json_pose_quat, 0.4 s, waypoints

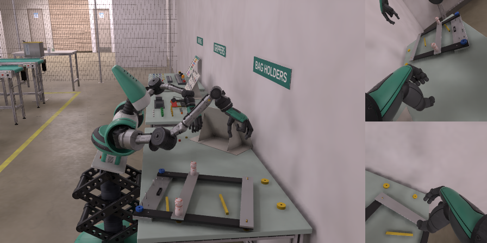R 632 -494 329, 0 0 -100, 96 -27 0, 54, tips 15 12 125, 23 82 125, 6 81 126, -10 40 66, -22 40 59. L 478 22 191, 0 0 -100, -27 96 0, 43, tips 15 -17 124, 21 -76 126, 4 -76 126, -12 -77 122, -28 -79 109. Base. Camera 272 -1842 821, 8 95 -30, 100 -8 0
{"right": {"position": [0.632, -0.494, 0.329], "rotation": [0.001, 0.796, 0.606, -0.001], "gripper": 0.054, "thumb": [0.015, 0.012, 0.125], "index": [0.023, 0.082, 0.125], "middle": [0.006, 0.081, 0.126], "ring": [-0.010, 0.040, 0.066], "little": [-0.022, 0.040, 0.059]}, "left": {"position": [0.478, 0.022, 0.191], "rotation": [0.000, -0.135, 0.991, 0.002], "gripper": 0.043, "thumb": [0.015, -0.017, 0.124], "index": [0.021, -0.076, 0.126], "middle": [0.004, -0.076, 0.126], "ring": [-0.012, -0.077, 0.122], "little": [-0.028, -0.079, 0.109]}, "base": [0.000, 0.000, 0.000]}

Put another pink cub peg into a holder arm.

{"right": {"position": [0.632, -0.494, 0.330]}, "left": {"position": [0.503, 0.048, 0.278], "rotation": [0.000, -0.255, 0.967, 0.001], "gripper": 0.044}, "base": [0.000, 0.000, -0.001]}
